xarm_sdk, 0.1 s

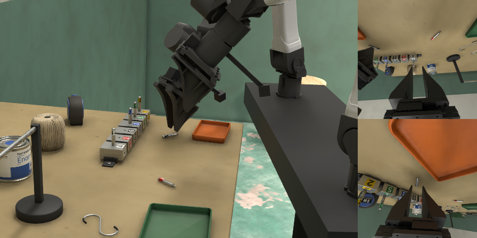R 381 -101 30, 48 31 -82, -54 84 0, 25. L 359 97 145, 63 -9 -77, 14 99 0, 24. Camera 419 1121 461, -4 -95 -32, -100 2 4
right.set_servo_cartesian([380.6, -101.1, 29.5, -179.7, 34.8, -146.9])
right.set_gripper_position(279)
left.set_servo_cartesian([358.8, 97.5, 144.9, -179.7, 39.3, 171.8])
left.set_gripper_position(268)

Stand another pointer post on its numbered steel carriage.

right.set_servo_cartesian([380.9, -100.9, 27.1, -179.7, 34.9, -147.0])
left.set_servo_cartesian([358.8, 97.5, 144.8, -179.8, 39.2, 171.8])
